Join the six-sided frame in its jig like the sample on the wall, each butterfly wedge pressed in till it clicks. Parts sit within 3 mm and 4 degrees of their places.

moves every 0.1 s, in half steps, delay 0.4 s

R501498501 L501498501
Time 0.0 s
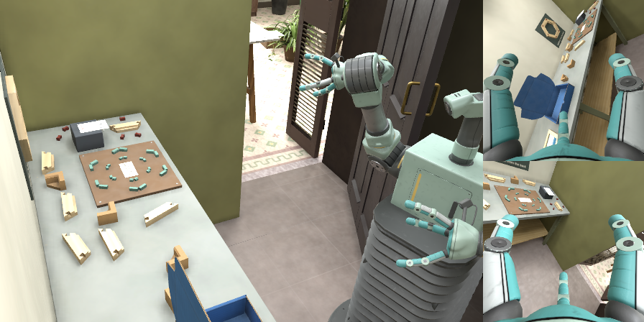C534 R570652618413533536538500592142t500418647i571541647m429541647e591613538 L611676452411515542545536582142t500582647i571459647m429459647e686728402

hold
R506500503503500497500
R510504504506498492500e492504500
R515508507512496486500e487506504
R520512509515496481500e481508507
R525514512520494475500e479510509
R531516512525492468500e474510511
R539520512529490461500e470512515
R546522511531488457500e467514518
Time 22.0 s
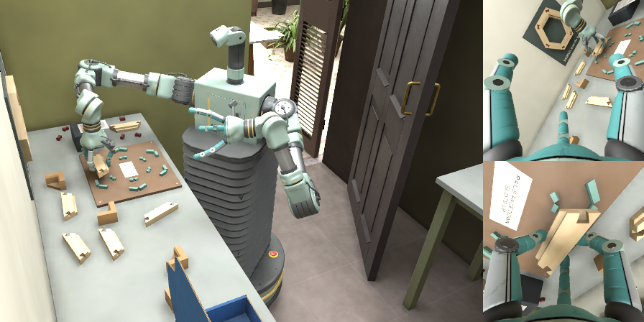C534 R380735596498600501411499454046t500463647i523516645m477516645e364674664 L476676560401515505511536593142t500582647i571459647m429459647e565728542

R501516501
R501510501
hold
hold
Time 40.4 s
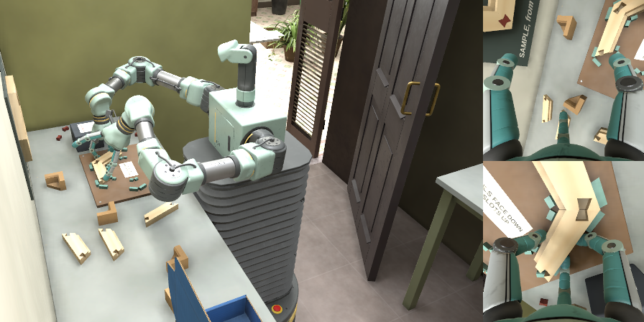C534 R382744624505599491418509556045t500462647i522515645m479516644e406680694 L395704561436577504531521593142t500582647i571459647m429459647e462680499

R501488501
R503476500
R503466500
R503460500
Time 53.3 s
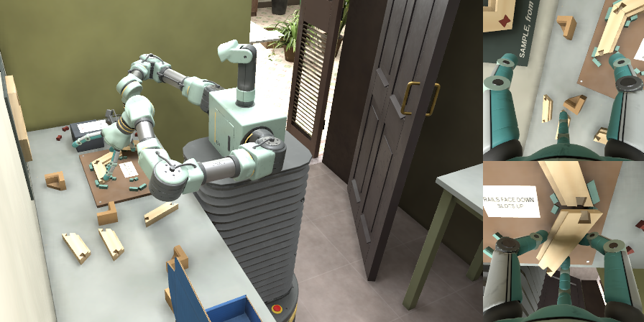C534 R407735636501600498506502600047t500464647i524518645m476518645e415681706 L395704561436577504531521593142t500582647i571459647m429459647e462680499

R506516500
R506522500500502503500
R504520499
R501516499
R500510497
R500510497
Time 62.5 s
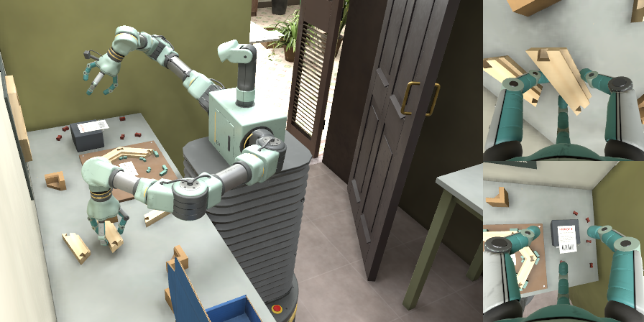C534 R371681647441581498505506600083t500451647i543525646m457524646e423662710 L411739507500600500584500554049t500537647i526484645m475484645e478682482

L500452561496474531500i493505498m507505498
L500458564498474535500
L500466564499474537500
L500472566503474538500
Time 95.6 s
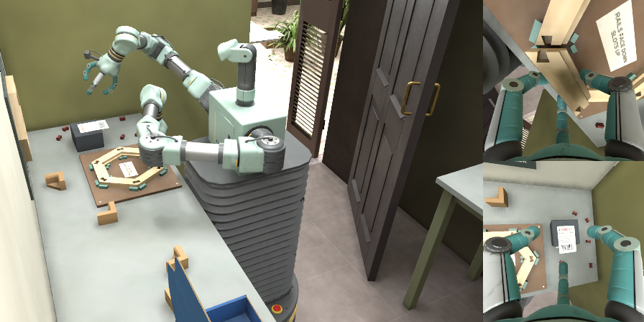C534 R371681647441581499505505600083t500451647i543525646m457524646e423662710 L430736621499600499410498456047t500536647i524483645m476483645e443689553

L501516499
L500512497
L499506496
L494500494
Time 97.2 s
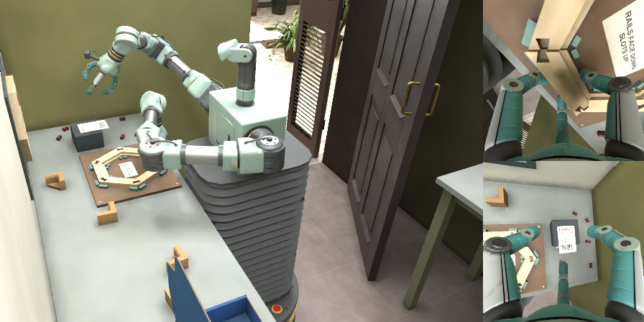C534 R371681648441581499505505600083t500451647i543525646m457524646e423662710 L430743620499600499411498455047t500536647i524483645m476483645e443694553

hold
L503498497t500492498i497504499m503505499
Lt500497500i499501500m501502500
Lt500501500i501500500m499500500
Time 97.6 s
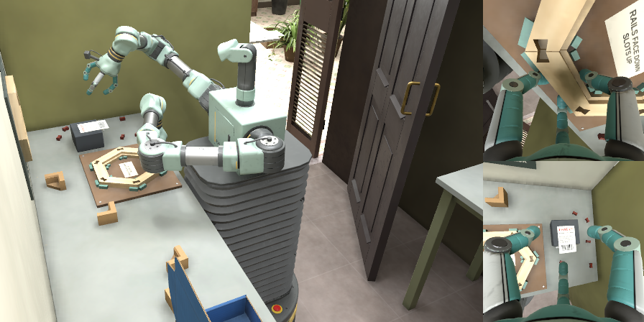C534 R371681647441581499505505600083t500451647i543525646m457524646e423662710 L430744620499600499411498455047t500536647i524483645m476483645e443695553

L503498500t500502500i502499500m498499500
Lt500503500i503499500m497499500
hold
Lm498499500
Lt500499500m498499500
hold
Lm498499500
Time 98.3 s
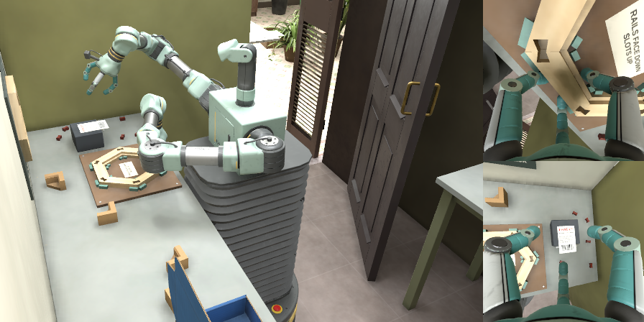C534 R371681647441581499505505600083t500451647i543525646m457524646e423662710 L430744620499600499411498455053t500539647i527481645m474481645e443695553

hold
Lt500499500
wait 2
L503492500t500503499i506497500m491495501
L503488500t500511499i513494501m482492501
L503480500i514495501m479491501
L501476499t500507500i513496501m478492500
L503462497i514497501m478493500
L502448490i514497501m478494500
L501444466498500504500i506498500m494499500
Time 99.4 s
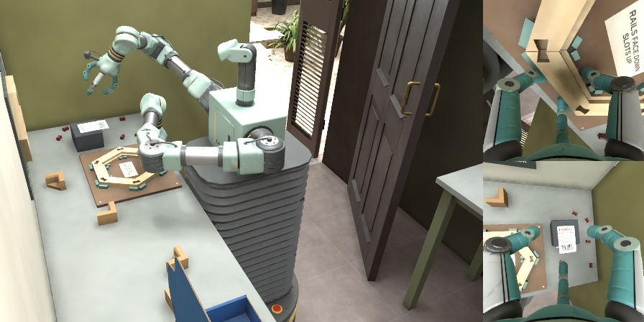C534 R371681647441581499505505600083t500451647i543525646m457524646e423662710 L430744620499600499411498455061t500542646i531479645m470479645e443694553

L499448438498500510500i499500500m507503501
L495458405498500518500m510504501
L493470385495500524500i497501500m508503501
L492478372495500527500e523484385
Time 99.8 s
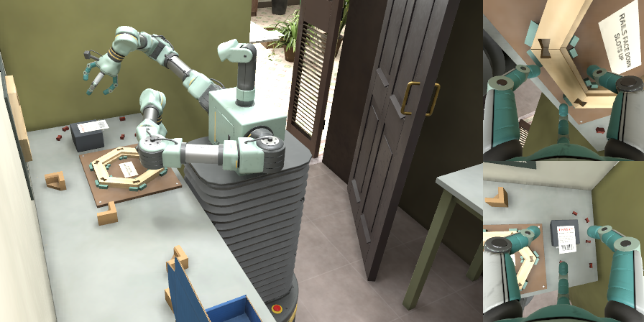C534 R371681648441581499505505600083t500451647i543525646m457524646e423662710 L430737619499600499411498455091t500549646i545475647m447471646e443688551

L493482371494500525500m502501500
L493484371495500527500
L492482372495500527500
L493482371495500527500
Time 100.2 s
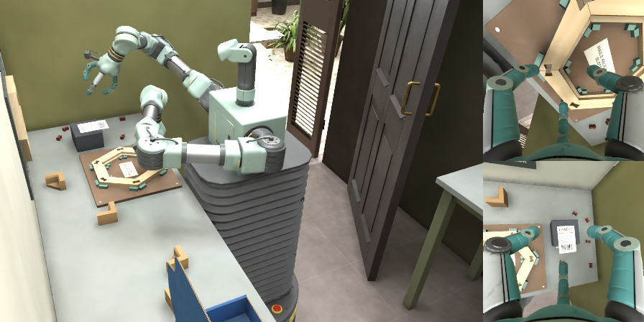C534 R371681647441581499505505600083t500451647i543525646m457524646e423662710 L429731606490599498411490455084t500549646i544475647m455474647e445684539

L493482371494500525500
L493482371494500525500
L492482372494500528500
L492482372494500528500
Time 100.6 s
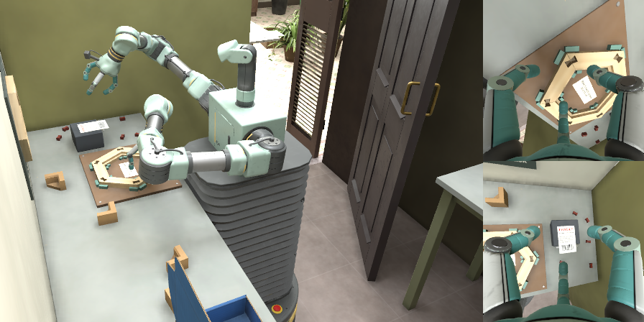C534 R371681647441581499505505600083t500451647i543525646m457524646e423662710 L426728580471596494415472456083t500549646i543475646m457475647e454680512

L492482372495500527500
L493482377495500524500
L494484387495498521500
L497486412495498515500
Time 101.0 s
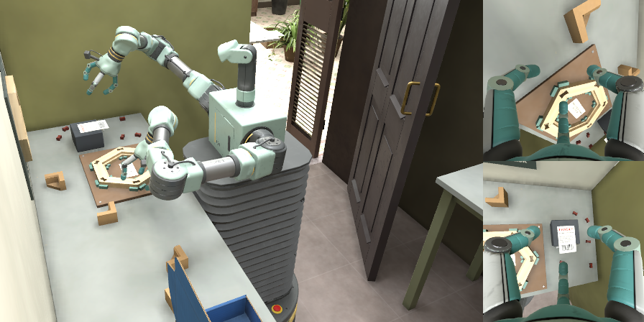C534 R371681647441581499505505600083t500451647i543525646m457524646e423662710 L424725560458591492420459457083t500549646i543475646m457475647e464679497

L499492441
L498494469
hold
hold
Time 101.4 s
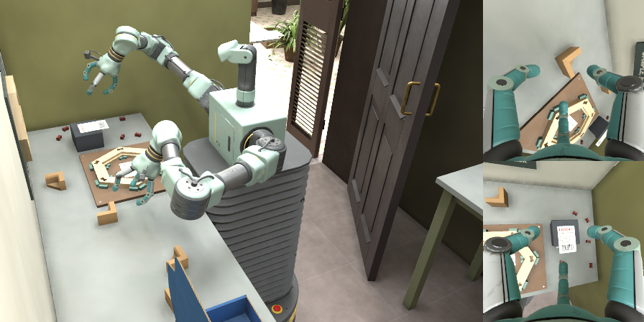C534 R371681647441581499505505600083t500451647i543525646m457524646e423662710 L422722539445583489427446458083t500549646i543475646m457475647e481681480

hold
L503498500501500501500
hold
hold
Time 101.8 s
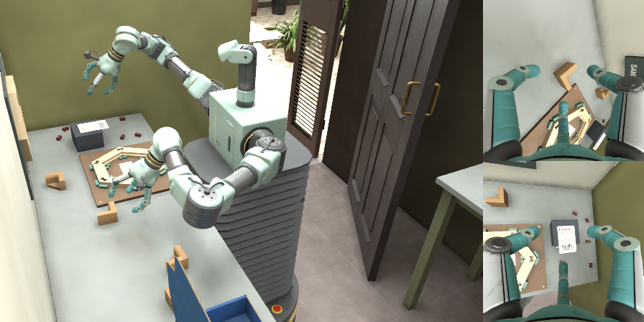C534 R371681647441581499505505600083t500451647i543525646m457524646e423662710 L421721530442581488429443459083t500549646i543475646m457475647e487682476

hold
Rt500495501i504502501m496502501
Rt500485503i513507503m487508503
Rt500476501i522513501m478513501
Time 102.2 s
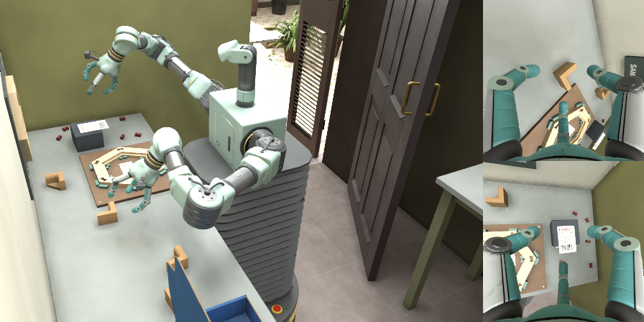C534 R371681647441581499505505600083t500451647i543525646m457524646e423662710 L421721531442581488429443458083t500549646i543475646m457475647e487683476

Rt500474499i523514499m476514499
Rt500482498i516510498
Rt500489498
hold
Rt500499499
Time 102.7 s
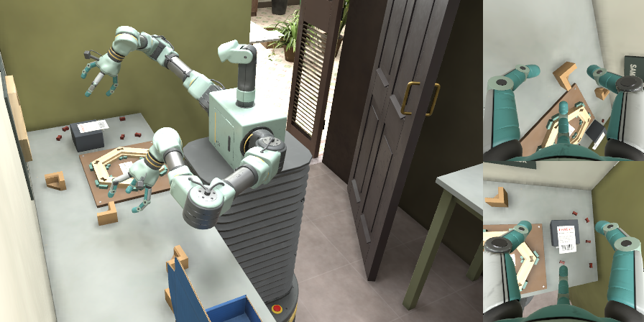C534 R371681647441581499505505600128t500428649i563536648m438536649e423662710 L421721531442581488429443458083t500549646i543475646m457475647e487683476

R503494500t500506500i497498500m503498500
R503488500t500513500i490494500m510494500
R504478499t500512500
R504468499t500510499i492495499m509495499
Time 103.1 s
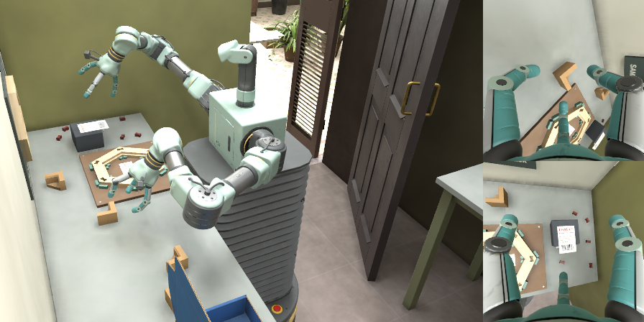C534 R371681647441581499505505600142t500417647i571541647m429541647e423662710 L421721531442581488429443458083t500549646i543475646m457475647e487683476

R504458499t500506499i492495499m508495499
R501448499t500505500i491495500m509495500
R501440501t500505500i490494500m510494500
R500438508t500506500i490494500m510494500
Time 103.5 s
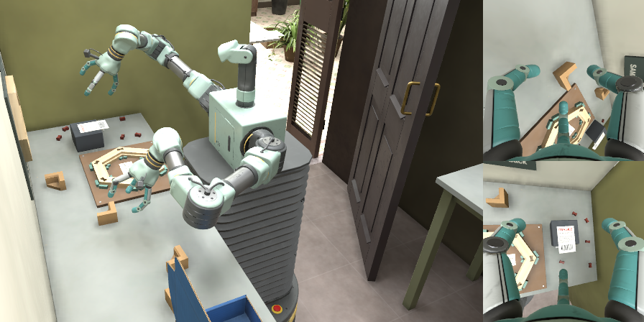C534 R371679648441581499505505600125t500430647i561536647m439535647e423662710 L421721531442581488429443458083t500549646i543475646m457475647e487683476

R495440518501496499500t500507500i490494500m510494500
R491452528504494496500t500508500i490494500m510494500
R488470534507492496500t500508501i490494498m510494497
R485504539511490495500t500508500i490494494m510494493
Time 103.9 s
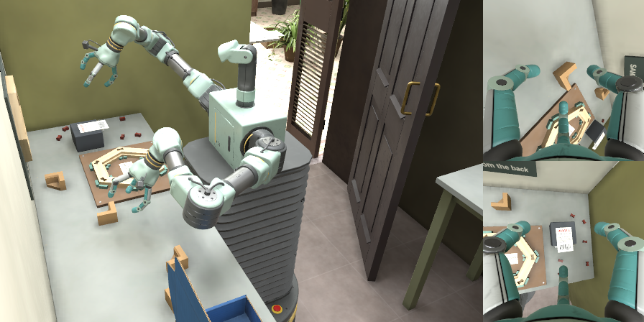C534 R370671648441581499505505600104t500437646i551530647m449529647e423657708 L421721531442581488429443458083t500549646i543475646m457475647e487683476

R482534545511486495500t500508500i490494490m510494489
R479556550513484493500t500508500i489494488m511494489
R477560555513484493500t500512494i490494491m510495492
R479560556514486495500t500512490i497498495m504498496
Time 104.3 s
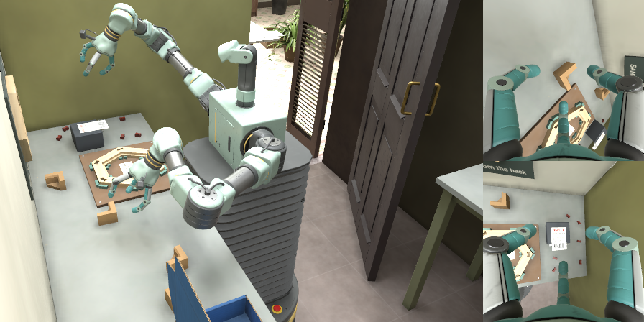C534 R368663653443582499501503600079t500446647i539523646m462522645e425653707 L421721531442581488429443458083t500549646i543475646m457475647e487683476

R477556557514486495500t500511488i498499499m502499499
R477554557516484496500t500512491i498499500m502499500
R476550559516484496500t500508497i498499499m502499499
R477552557516484496500t500499504i495497498m506497498
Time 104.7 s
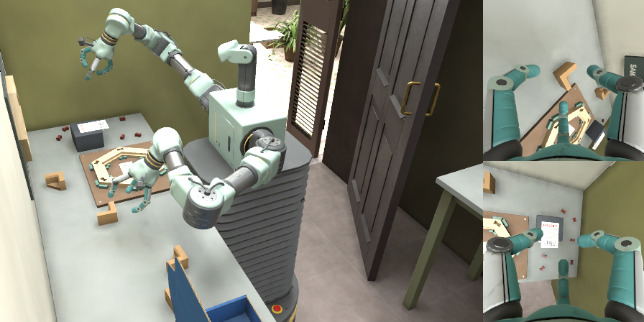C534 R364673662446584500492495600051t500459644i526515633m474515633e427659712 L421721531442581488429443458083t500549646i543475646m457475647e487683476

R479556556513486496500t500496502i499499500m501500500
R480560552513484496500t500500497
R482564548511484495500t500504496m498501501
R483568543512484492500t500504497
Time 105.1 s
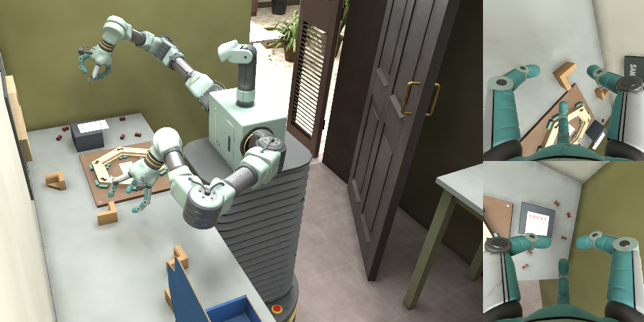C534 R360683672449586503482486597040t500471634i524514632m476514633e429667717 L421721531442581488429443458083t500549646i543475646m457475647e487683476

R485570539509484489500
R486572535507482487500t500502499
R488574534505482487500
R488574531503482486500t500501500
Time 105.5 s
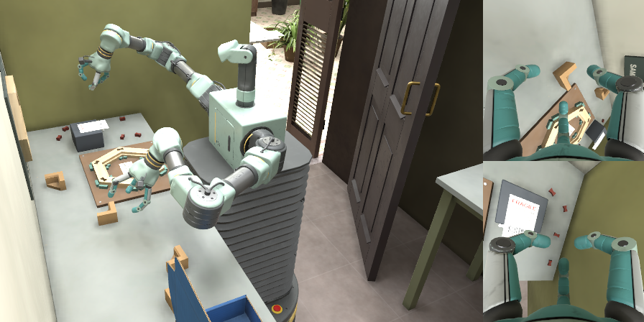C534 R355694681451587504472480594039t500471633i523513633m477514633e431674721 L421721531442581488429443458083t500549646i543475646m457475647e487683476

R489576529503482486500
R489576524503482486500
R492578518503482486500
R495578513503482486500
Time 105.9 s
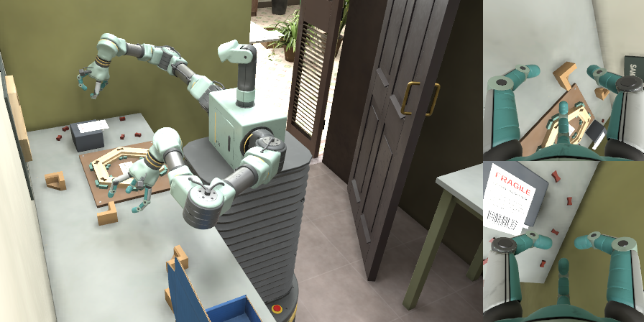C534 R352710688459591503459479589038t500473632i523513633m477514633e432680723 L421721531442581488429443458083t500549646i543475646m457475647e487683476

R500578508502484487500
R501576504502490493500
R503570503
R501558501500498500500
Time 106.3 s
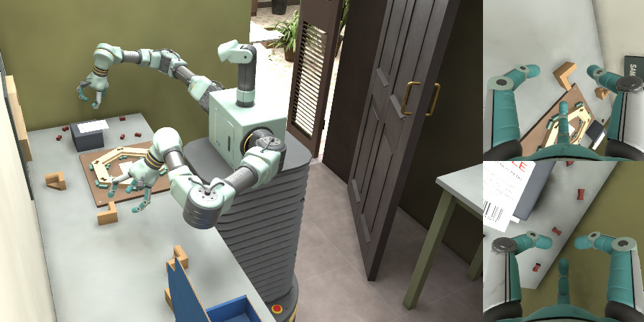C534 R351723692466594501449481584038t500473633i523513633m477514633e432683724 L421721531442581488429443458083t500549646i543475646m457475647e488683476

R503546500
R503536500
R503526500
R503514500
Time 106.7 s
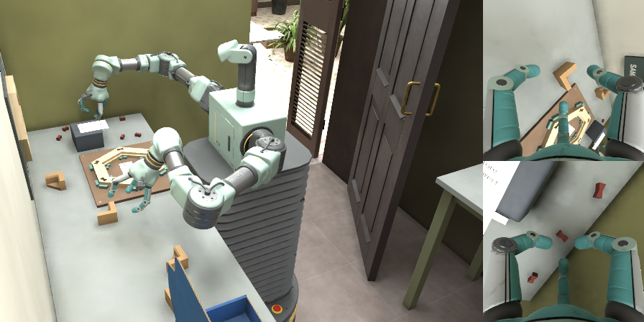C534 R350737693470595500444483581038t500473633i523513633m477514633e432685723 L421721531442581488429443458083t500549646i543475646m457475647e488683476

hold
hold
hold
hold
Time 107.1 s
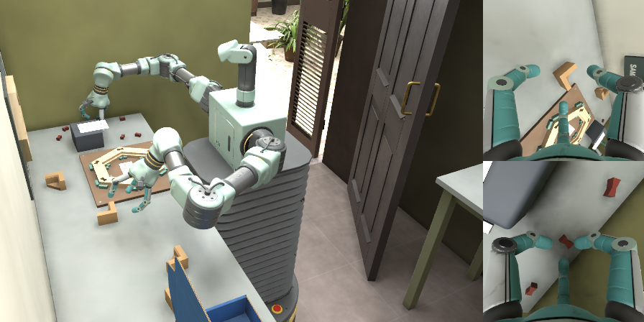C534 R350743693470595499443483580038t500473633i523513633m477514633e432687724 L421721531442581488429443458083t500549646i543475646m457475647e488683476

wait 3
R500510500501502499500t500505500i495498500m504497500e492492491
R496522501e488492490
R493528501i495498500m504497500
R494522503t500503500i495497500m505497500
R497514500t500503500i496497500m505498500
R500508500t500503500i496497500m505498500
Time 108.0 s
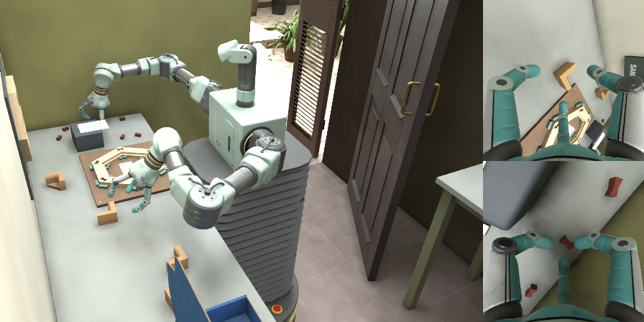C534 R350744693470596500443483581036t500474633i523513633m477513633e432687724 L421721531442581488429443458083t500549646i543475646m457475647e488683476

R501502499t500504500i495497500m505497500
Rt500504500i495497500m504497500
Rt500504500i495497500m504497500
Rt500504500i500500499m501500500
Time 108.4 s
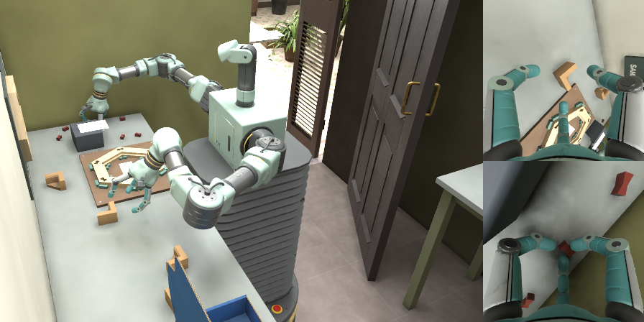C534 R349749694471596500444483581024t500479633i517510633m483510633e430687723 L421721531442581488429443458083t500549646i543475646m457475647e488683476

Rt500505500
R503494500t500505500
R503486500t500505500i500501500m500500499
R503478500t500505500
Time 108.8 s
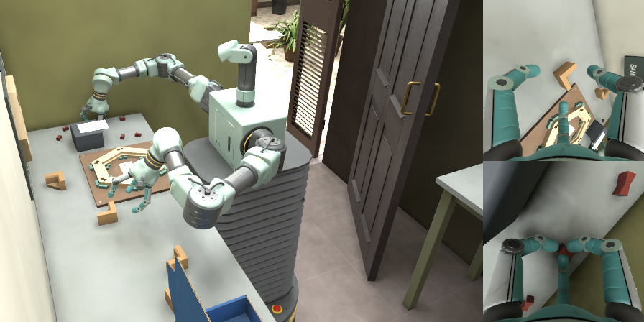C534 R349750694471596500444483581014t500483633i512507633m487507633e430687722 L421721531442581488429443458083t500549646i543475646m457475647e488683476

R503468497t500505500
R503464497t500501498i498499499m503498498
R503464497t500501497i495497497m506496496
R503472500t500503496i493495495m509495494
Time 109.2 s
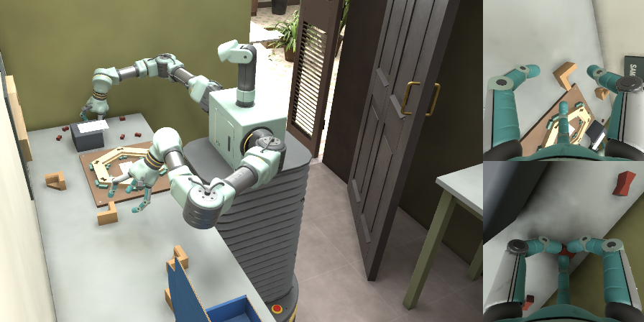C534 R349749694471596500444483581011t500489633i513507632m488507633e430687723 L421721531442581488429443458083t500549646i543475646m457475647e488683476

R503482500i494496496m508496495
Ri494498497m507497496
hold
hold
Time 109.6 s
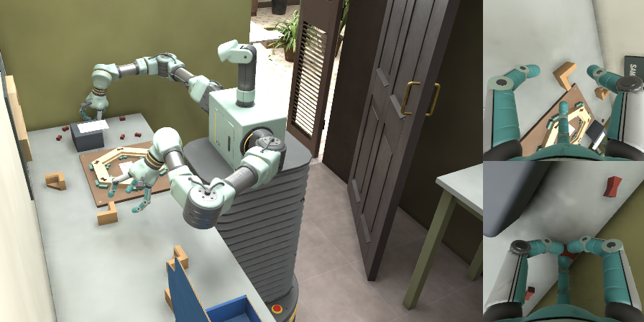C534 R349744693471596500444483581008t500491632i512507632m488506632e430686723 L421721531442581488429443458083t500549646i543475646m457475647e488683476

R503482500
R503466497
R504436493
R509414483501500501500
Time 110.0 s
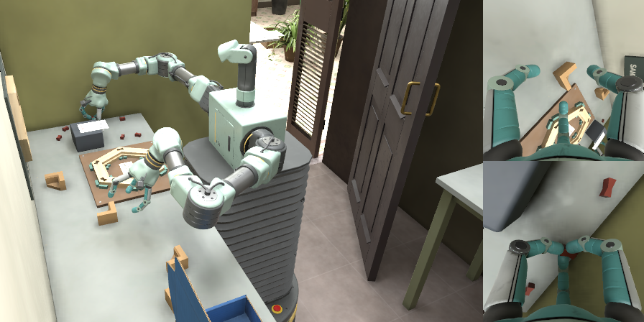C534 R349743694471596500444483581007t500491632i512506631m488506632e430685723 L421721531442581488429443458083t500549646i543475646m457475647e488683476

R517398459504498504500
R529398434508496509500
R538408409511492514500
R544424392512492519500
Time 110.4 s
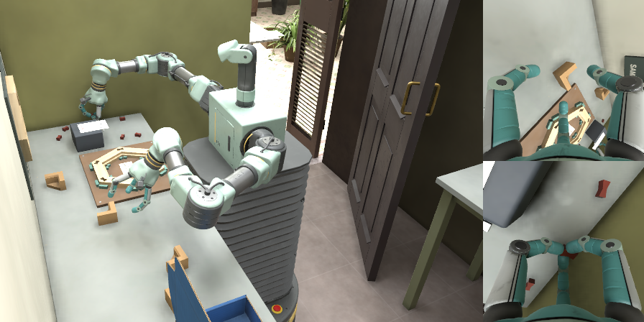C534 R349738693471596500444483581007t500492632i512506632m488506632e430684722 L421721531442581488429443458083t500549646i543475646m457475647e488683476

R548446382509490521500e484464480
R550464375505490523500
R551480374499488523500
R553490373495488524500
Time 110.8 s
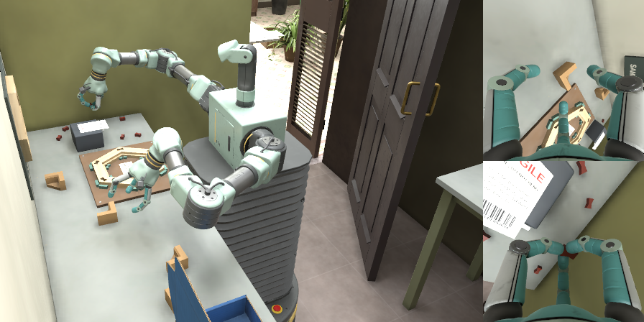C534 R353719682465594504443475578007t500492632i512506632m488506632e429679720 L421721531442581488429443458083t500549646i543475646m457475647e488683476

R553498373491486520500
R551498371490486515500
R550498373487486507500
R550496373487486498500
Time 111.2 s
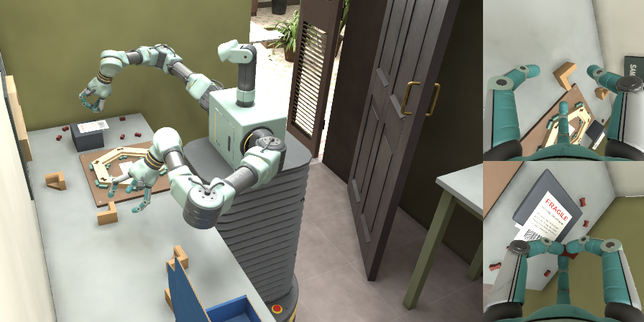C534 R360714663453588505442466574007t500492632i512506632m488506632e426674717 L421721531442581488429443458083t500549646i543475646m457475647e487683476

R550496373492486486500
R549496371496486476500e445454398
R546498371504488469500
R546504371507490466500
